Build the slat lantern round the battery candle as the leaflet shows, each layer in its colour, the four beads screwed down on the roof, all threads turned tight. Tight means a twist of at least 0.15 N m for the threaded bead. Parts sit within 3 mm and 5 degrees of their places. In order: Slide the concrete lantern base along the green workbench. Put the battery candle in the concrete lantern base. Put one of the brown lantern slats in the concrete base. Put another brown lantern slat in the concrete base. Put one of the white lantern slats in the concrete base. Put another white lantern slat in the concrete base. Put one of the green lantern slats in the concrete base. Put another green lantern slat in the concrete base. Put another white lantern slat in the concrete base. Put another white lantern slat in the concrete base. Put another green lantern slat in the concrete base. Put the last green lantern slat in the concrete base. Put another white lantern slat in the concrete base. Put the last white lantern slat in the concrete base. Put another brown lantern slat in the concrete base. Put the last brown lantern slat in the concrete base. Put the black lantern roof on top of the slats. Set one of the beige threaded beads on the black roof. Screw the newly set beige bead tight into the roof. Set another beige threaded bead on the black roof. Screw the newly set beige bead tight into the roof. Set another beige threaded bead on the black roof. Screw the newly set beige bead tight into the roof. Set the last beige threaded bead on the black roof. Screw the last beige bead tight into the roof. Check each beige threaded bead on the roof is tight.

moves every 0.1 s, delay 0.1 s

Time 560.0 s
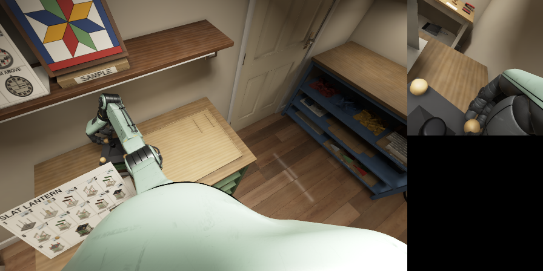C556 R372685363500600500401500489015t520539648i531573650m508573650r487548576e452630301

R501500500500532500500r500500497
R501500500500533500500r500500497
R500500500500532500500r500501497
R500500500501531500500
R500500499501530500500r500501497
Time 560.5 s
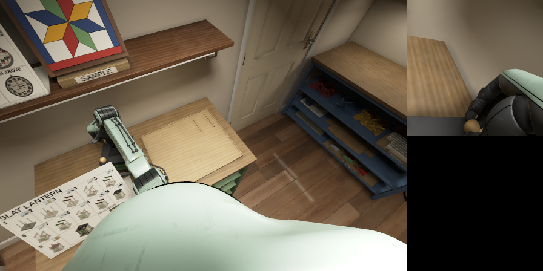C556 R372685362500600500413500549015t519539648i531573650m508573650r487549571e456642287

R500500499500530500500
R500500500500530499500r500501497
R500500500500531499500
R500500499500531500500
R500500499500531500500r500502499
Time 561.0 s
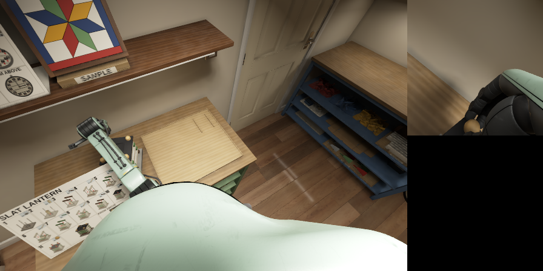C556 R372685362499600500456500590015t519539648i531573650m508573650r487550568e452644280

R500500500500532499500
R500500500500533499500
R500500499500533499500
R500500499500534499500
R500500500500533499500
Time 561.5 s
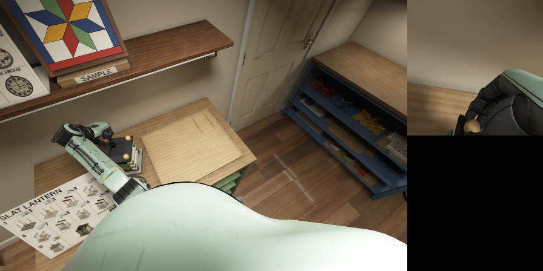C556 R372685362499600500518500598015t519539648i531572650m508573650r487552567e440636281

R500500500500531499500
R500500499500528499500
R500500499500523500500
R500500500499520500500
R501500500499516500500
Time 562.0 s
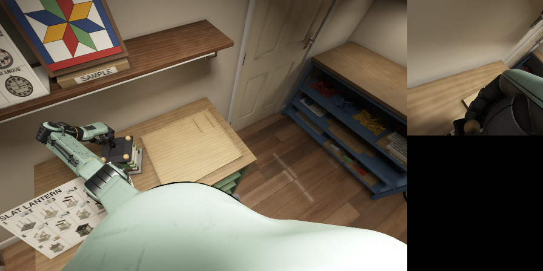C556 R371685362500600500564500577015t519539648i531572650m508573650r487552567e426619287

R501500499500508500500
hold
hold
R501500500t501506499i500496499m500497499
R500500501499498500500t500501500i500499500m500499500
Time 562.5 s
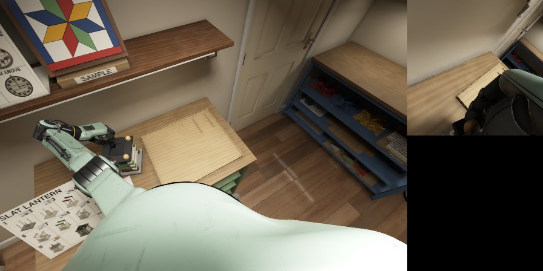C556 R372685362500600500569500572015t520538648i531572650m508573650r487552567e424616288

R500500501499496500500t499500500i500501500m500501500
R500500501500492500500t500500499
R500500501500485500500t500500499i499501500m500501500
R500500501500480500500t500499500i500502500m500501500
R501500500501477500500t500497500i500504500m500504500
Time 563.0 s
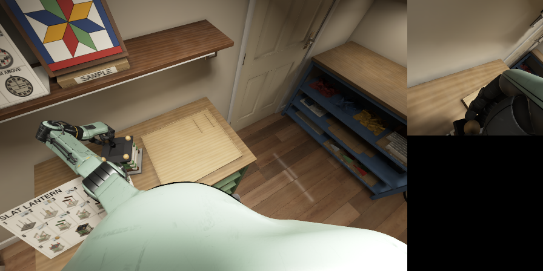C556 R372685362500600499555500583019t520536648i531574651m508575650r487552567e428622287

R501500500501471501500
R501500500500467501500t499498500m500502500
R501500500500466500500r500500501
R501500500500466500500t500501500i500501500r500498505
R500501500500466501500r500498506
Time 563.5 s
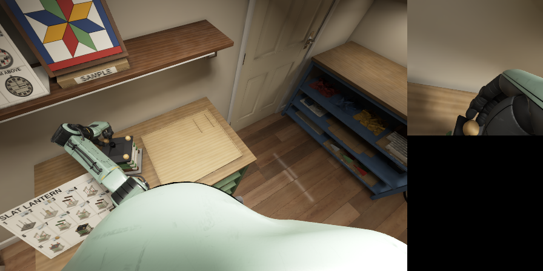C556 R372685362501600500493500600026t519533649i531578650m508578650r487551569e445640280

R501501500500467501500t500501500r500499506
R501500500500468501500r500499506
R500500500499469501500r500499506
R500500501499470501500r500498504
R500500501500470501500r500499502
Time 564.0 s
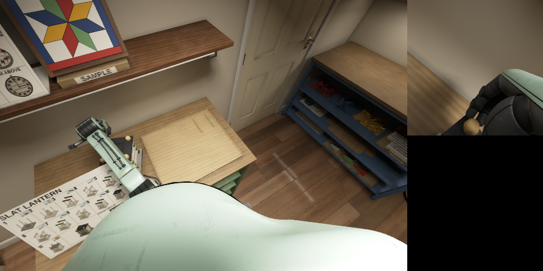C556 R372685362501600500436500577025t519534648i531578650m508578650r487549579e454644282

R500500501499470501500
R500500501499470501500
R500500500499469501500
R500500500499468500500
R500500501499468500500
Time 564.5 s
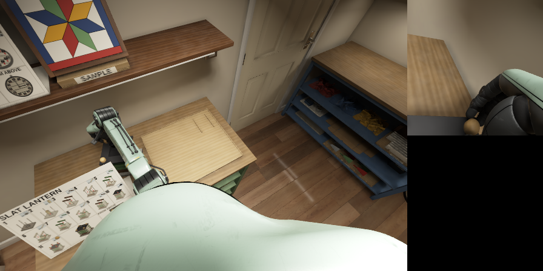C556 R372685363500600501404500527025t519535648i531578650m508578650r487548579e455639292

R500500501499468500500
R500499501499469500500
R500499500498471500500
R500499500498475500500
R500499500499480500500i500498499
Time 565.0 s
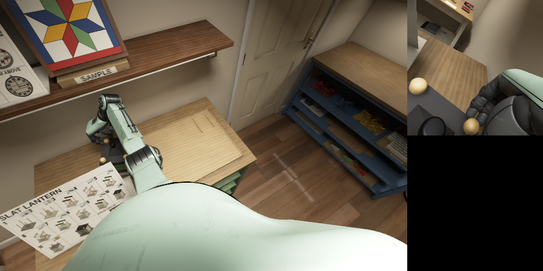C556 R372685363500600500404500471025t519535648i531579651m508578650r487548579e449623306

R500499500500483500500
R500499500500486500500
hold
Ri500501500
hold
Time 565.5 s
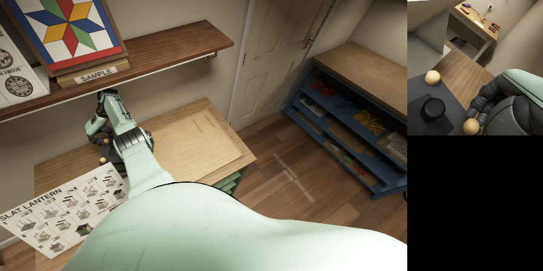C556 R372685363500600500412500453025t519534648i531578650m508578650r487548579e445613312

hold
R500500499t500502500i500498500m500497500
R500500498500501500500t500504500i500496500m500494500
R500500498500503500500t500504500i500496500
R500500499500507500500t500504500i500495500m500499499
R500501499500513500500t500499500i500495500m500500499
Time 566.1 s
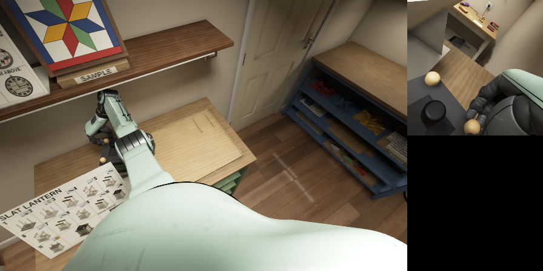C556 R372685362500600500410500456019t519537649i531575650m508574651r487548579e447617310

R500500499500518500500t501503499i500499500m500497499
R501500499500522500500t501508498i499498499m500494499r500500498
R501500500500527500500t502514496i499497498m499492497r500500496
R500501500500531500500i499496498m499491496
R500500499500533500500t501512497m499491497r500500496
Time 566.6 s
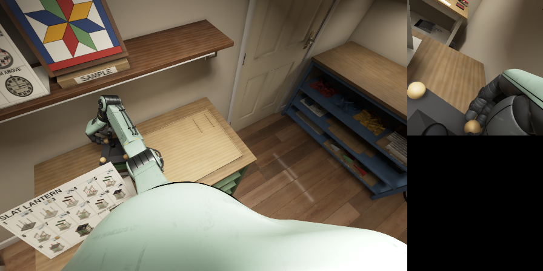C556 R372685362501600500400501497016t520539648i531573649m508574650r487548576e453634297

R500500499500533500500i499496499r500500497
R500500500501532500500r500500497
R500500500501531500500r500501497
R500500500500530500500
R500500500500530500500t500511497r500501497
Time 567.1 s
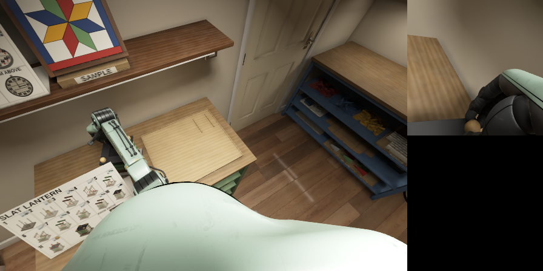C556 R372685362500600500417500556016t520539648i531573650m508574651r487549571e455643285

R501500500501530499500
R501500499501530499500r500501498
R500500499500531500500
R500500500500532500500t499511497r499502499
R501500500500532499500
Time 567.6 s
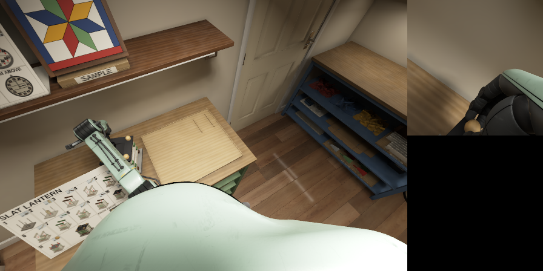C556 R372685362499600500463500593016t520539648i531573650m508574651r487551568e450643279

R501500499500533499500
R500500500500534499500
R500500500500534499500
R501500499500532500500
R501500499499531500500
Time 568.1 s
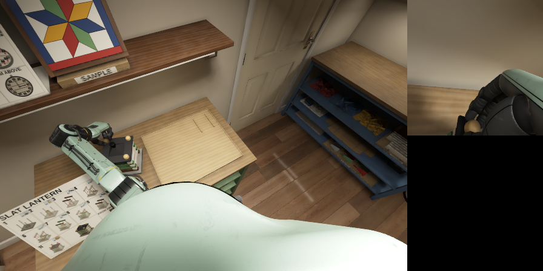C556 R372685362500600500527500596016t520539648i531573650m508574651r486552568e437633282

R501500499499527499500
R501500499500522499500
R501500499500520500500
R501500499499515500500
hold
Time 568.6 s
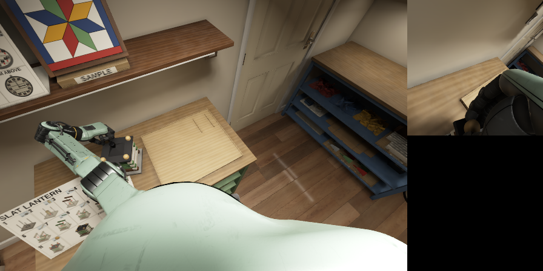C556 R372685362500600501567500574016t520539648i531573650m508574651r486552568e424616288

R501500499499501500500
hold
hold
R501500500t499506498i500498499m500496498
R501500500500498500500t499500500i500499500m500500501
